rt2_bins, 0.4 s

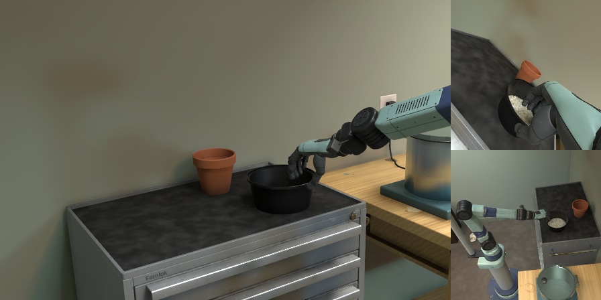R 481 144 98, 32 15 -93, 85 39 35, 35, tips 15 21 124, 21 72 125, 4 72 125, -13 73 122, -27 75 109. Camera -664 844 571, 88 -38 -28, -41 -91 -4

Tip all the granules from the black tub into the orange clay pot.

0 137 128 102 128 129 128 182 128 132 128 128 125 128 128 125 128 128 123 128 128 124 128
